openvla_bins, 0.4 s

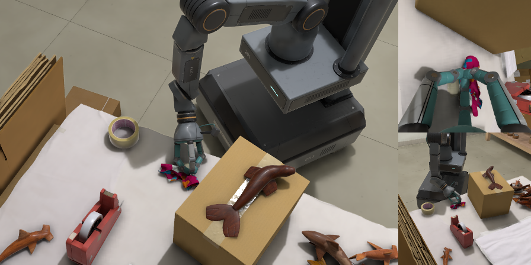R -24 119 1457, 9 100 2, -78 8 -62, 0, tips 0 -9 143, 4 1 141, -6 4 142. Camera 1708, 7 -53 -84

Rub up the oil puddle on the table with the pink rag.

93 139 119 128 128 128 34 128 129 127 128 128 128 128 128 128
